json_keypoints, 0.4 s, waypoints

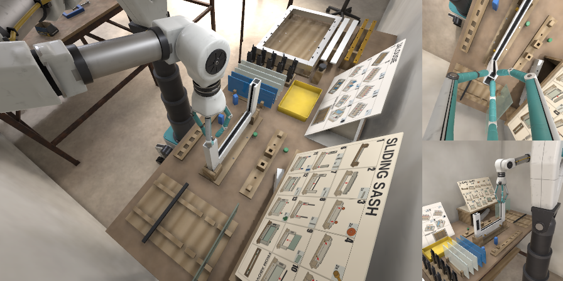R 415 -270 1060, -1 -3 -100, 100 -7 0, 23, tips 0 -18 200, 16 9 199, -15 9 200. Base. Camera 610 -532 1590, -31 40 -86, 86 51 -7
{"arm": {"points": [415.5, -266.9, 1179.8, 393.2, -268.4, 1059.9, 436.3, -271.5, 1059.7], "thumb": [0.0, -18.0, 199.6], "index": [15.8, 9.1, 199.4], "middle": [-15.4, 9.0, 199.6]}, "base": [0.0, 0.0, 0.000]}

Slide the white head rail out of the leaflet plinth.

{"arm": {"points": [415.8, -266.9, 1201.4, 393.5, -268.3, 1081.5, 436.4, -271.5, 1081.3], "thumb": [0.0, -17.5, 199.6], "index": [15.5, 9.1, 199.5], "middle": [-15.5, 9.1, 199.5]}, "base": [-0.2, -0.1, 0.000]}
